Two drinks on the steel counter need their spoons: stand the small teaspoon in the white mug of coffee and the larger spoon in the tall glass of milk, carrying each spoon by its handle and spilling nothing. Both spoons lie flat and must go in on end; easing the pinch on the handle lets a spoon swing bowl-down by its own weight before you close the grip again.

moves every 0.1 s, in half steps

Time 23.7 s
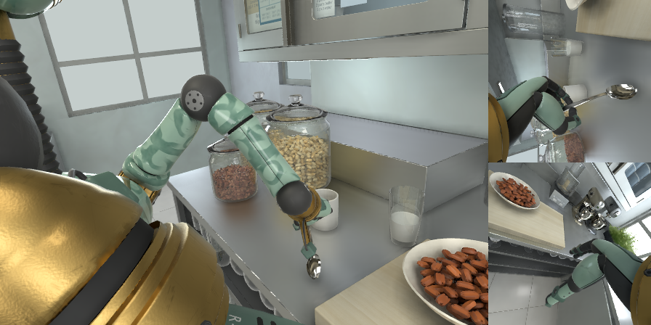C520 R502549269500600500600500493081t513490603i518589604m503590605e446537240 L523594397472576558413505451002t514473590i515453592m505463559e481518375

hold
hold
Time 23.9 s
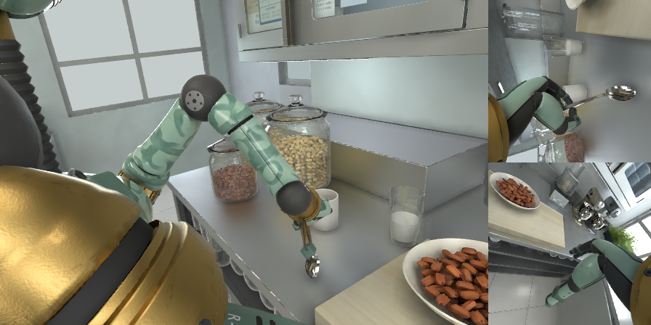C520 R502549269500600500600500493081t513490603i518589604m503590605e446537240 L523594397472576558413505451002t514473590i515453592m505463559e481518375

L506486505501506498500t500498500
L518470509505514497500i500503499
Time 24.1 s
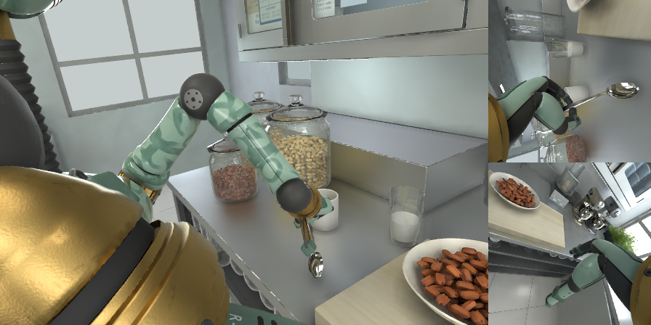C520 R503549269500600500600500493081t513490603i518589604m503590605e446537240 L525592397474576560411506454002t514473590i515453592m505463559e480518375

L530454517508522496500
L542444521509528495500t500497499
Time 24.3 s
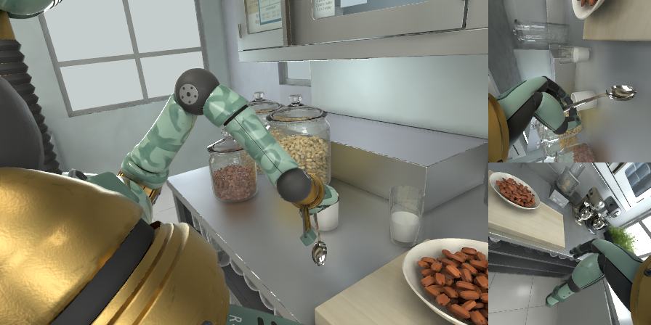C520 R503549269500600500600500493081t513490603i518589604m503590605e446537240 L529586399481574564408509463002t514473591i515454592m505464559e479516376

L550442525511530493500
L554444526512530494500
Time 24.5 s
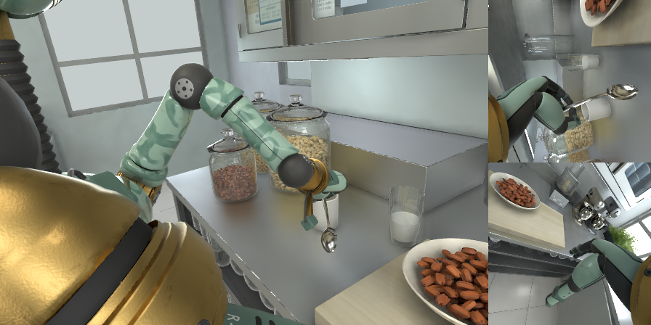C520 R502549270500600500600500493081t513490603i518589604m503590605e446537240 L536579402490572569404512474002t514473591i515454592m505464559e477514379

L558446527512530494500
L560450528511530493500
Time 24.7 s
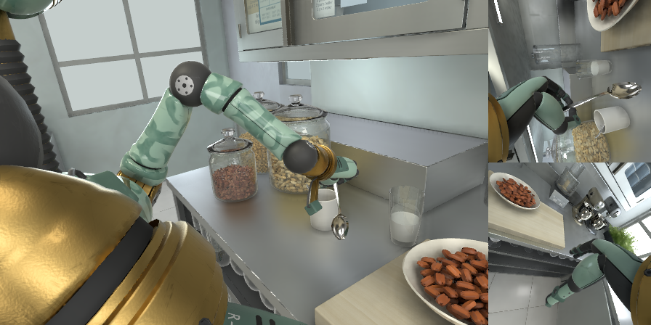C520 R502549270500600500600500493081t513490603i518589604m503590605e446537240 L543573405500569573402515485002t514473590i515454592m505464559e476513381

L561456529511530493500
L563458528511530493500
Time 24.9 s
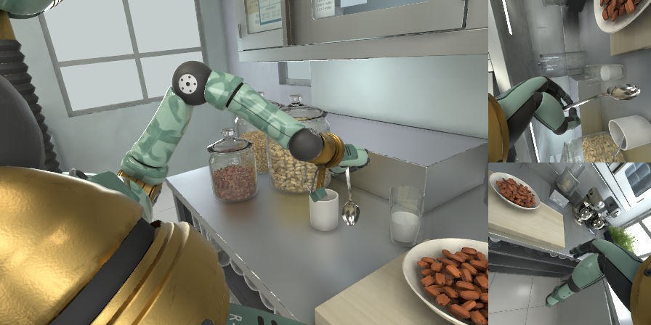C520 R503549269500600500600500493081t513490603i518589604m503590605e446537240 L551569408509566575402517497002t514473590i515454592m505464559e476513385

L564462529511530493500
L566466533512532494500
